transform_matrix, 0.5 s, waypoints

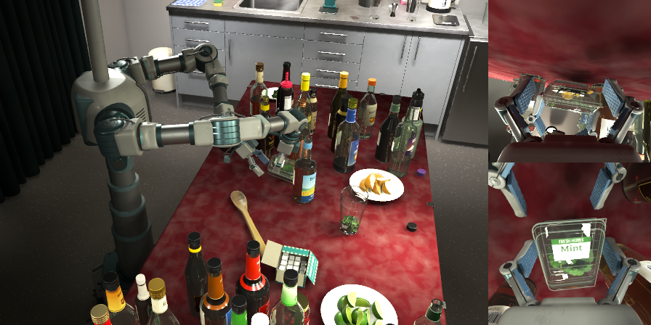R 597 -100 954, -19 20 -96, 44 89 9, 91. L 546 -84 927, 61 -37 -70, 39 91 -14, 96. Camera 215 -1507 1963, 14 81 -57, 98 -17 0
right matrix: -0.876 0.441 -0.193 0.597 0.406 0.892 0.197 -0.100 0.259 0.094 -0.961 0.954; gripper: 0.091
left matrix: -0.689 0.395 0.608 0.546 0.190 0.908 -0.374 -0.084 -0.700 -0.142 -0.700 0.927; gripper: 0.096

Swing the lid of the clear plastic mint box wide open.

right matrix: -0.876 0.440 -0.197 0.597 0.405 0.893 0.197 -0.100 0.263 0.092 -0.960 0.954; gripper: 0.082
left matrix: -0.683 0.403 0.609 0.565 0.208 0.907 -0.368 -0.089 -0.700 -0.125 -0.703 0.923
